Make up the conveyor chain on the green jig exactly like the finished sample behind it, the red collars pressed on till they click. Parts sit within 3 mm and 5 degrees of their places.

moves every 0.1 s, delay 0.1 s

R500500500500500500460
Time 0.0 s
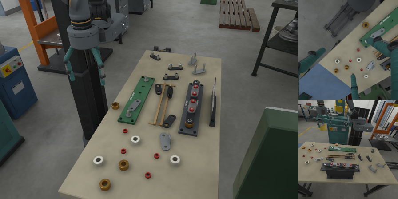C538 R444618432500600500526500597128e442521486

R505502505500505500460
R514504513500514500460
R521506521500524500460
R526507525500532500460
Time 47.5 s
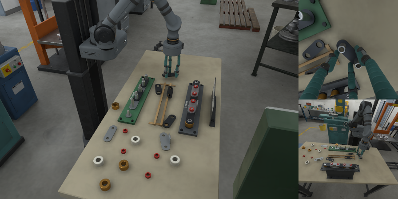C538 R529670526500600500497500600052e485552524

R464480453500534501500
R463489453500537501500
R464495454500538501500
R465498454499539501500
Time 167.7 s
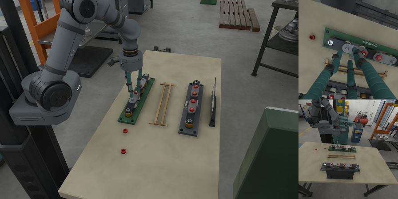C538 R480658460500600500430500571036e446550426

R488519443
R489525445e492505476
R490526452e499509482
R492521465e503506488
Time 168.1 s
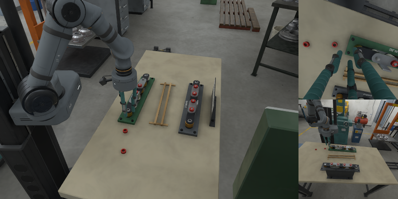C538 R475667434500600500430500571036e441549413

R496514479e501504492
R499506491e501503497
hold
hold
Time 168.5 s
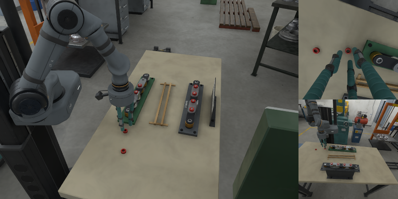C538 R473673424500600500430500571036e442551409

hold
hold
R500509500
R500518500
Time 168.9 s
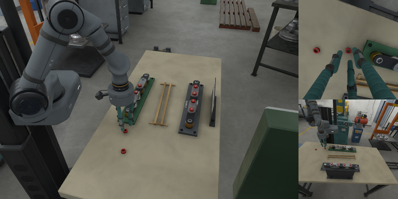C538 R473673424500600500430500571036e443552410

R500520500
R500517500
R500510500
hold
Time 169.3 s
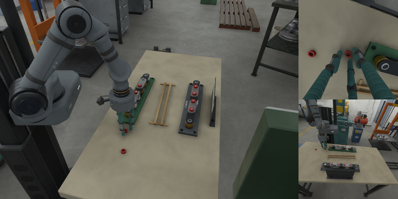C538 R473681424500600500430500571036e446556412

hold
R500500500500500500476
hold
hold
hold
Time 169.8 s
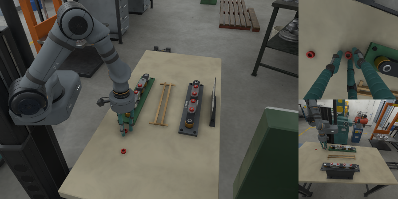C538 R473682424500600500430500571029e447556412

hold
hold
hold
hold
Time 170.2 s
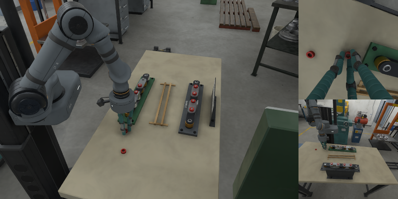C538 R473682424500600500430500571020e447556412

R500497501
R500487503
R501475508500502500500
R503469520500509500500
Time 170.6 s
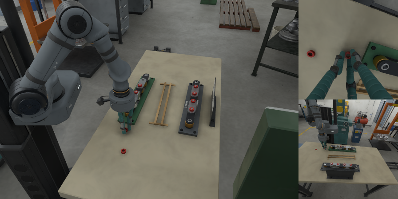C538 R473679424500600500430500571020e445555412

R505469533500518500500
R508471546499528500500
R509474554500535501500
R510479557500535501500
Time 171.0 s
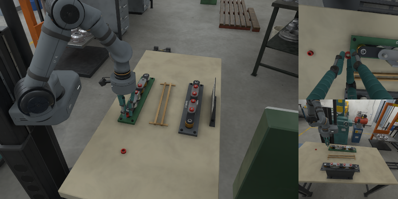C538 R476664441500600499456501590020e441549418

R509486554500531500500
R507499541501519499500
R504509525501507499500e506512516
R501509511
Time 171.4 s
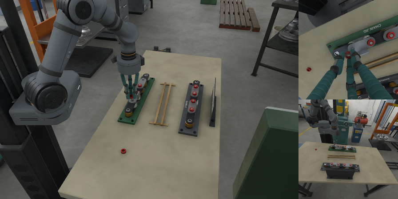C538 R479660460500600499491501600020e445551427

hold
R500500500501500500500
hold
R500501499
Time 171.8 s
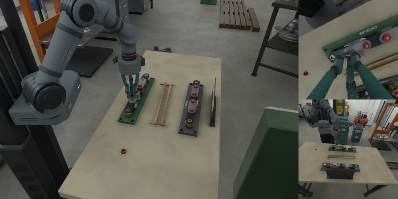C538 R479662462500600500492500600020e446553429

R501504499
R501507499
R501508500
R500509500
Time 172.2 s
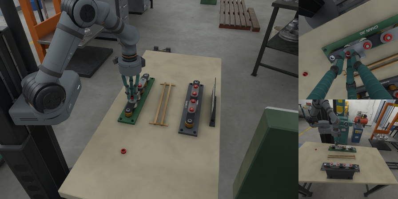C538 R479664462500600500492500600020e446554429

R500510500
R500510500
R500510500
R500514500
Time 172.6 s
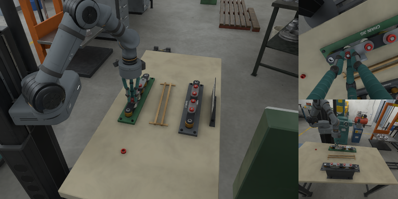C538 R479667462500600500492500600020e447556430

R500514500500500501500
R501512500
R501506500
R501499500
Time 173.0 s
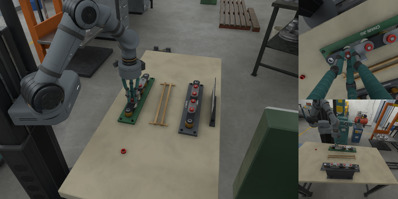C538 R479667462500600500493500600020e448556430

R500498500
hold
hold
R500498500500500500516
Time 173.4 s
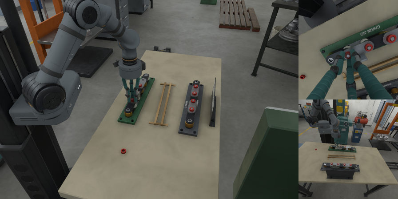C538 R479667462500600500492500600020e447556430

hold
hold
R500499500
hold
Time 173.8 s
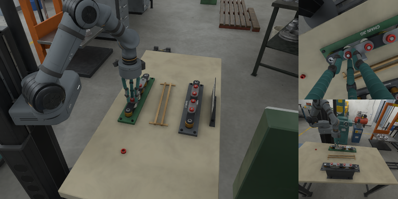C538 R479667462500600500492500600031e447555430

hold
R500496496
R499487489
R498485473
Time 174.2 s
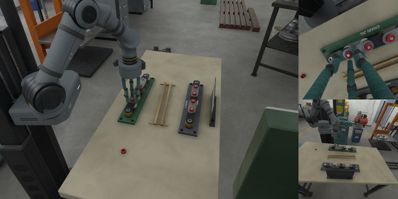C538 R479666462500600500492500600036e447555429

R496492453
R494498439
R494501434
R494503435
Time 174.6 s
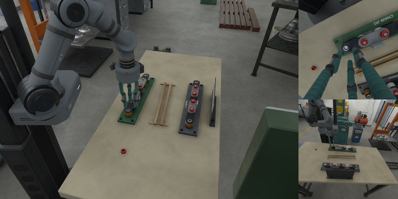C538 R478662443500600501492499600036e441549417

R494505435
R494510435e491503470
R495518437
R495522446
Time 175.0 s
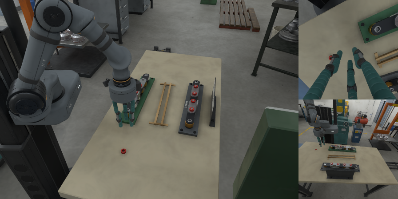C538 R475665411500600501492499600036e436549399

R497521460
R499515476
hold
R500501499
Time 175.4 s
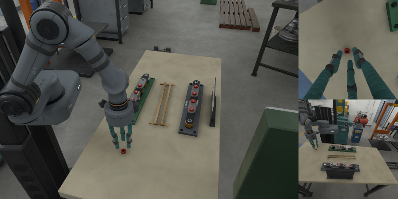C538 R474673396500600501492499600036e439552393

hold
hold
hold
R500509500
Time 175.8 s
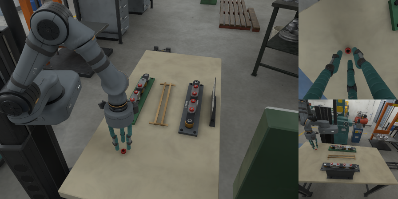C538 R474673395500600500492500600036e439552393

R499517500
R499519500
R500516500
R500510500
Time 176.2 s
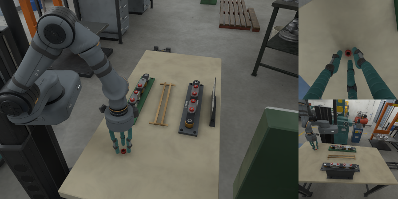C538 R473679395500600500492500600036e442555394

hold
hold
hold
R500500500499500500476
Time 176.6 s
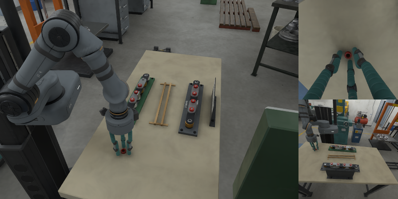C538 R473682395500600500492500600036e444557394

hold
R500500501500500500500
hold
hold
